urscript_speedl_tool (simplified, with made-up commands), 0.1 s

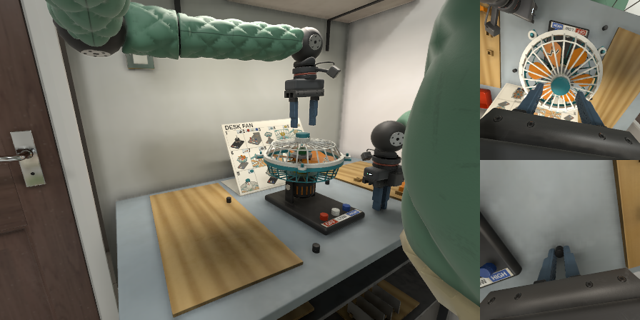R 411 323 621, 0 100 -1, 94 0 35, 15. L 187 74 677, 1 100 1, -87 1 -49, 63. Base. Camera 1139, -1 26 97, 100 3 0

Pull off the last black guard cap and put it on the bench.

right: speedl(in_tool([0.001, -0.002, 0.004, 0.00, 0.00, 0.00]), a=5)
right: rq_move(255)
left: speedl(in_tool([-0.006, 0.004, 0.007, 0.01, 0.01, -0.02]), a=5)
left: rq_move(110)
set_base([0.000, 0.000, 0.00])
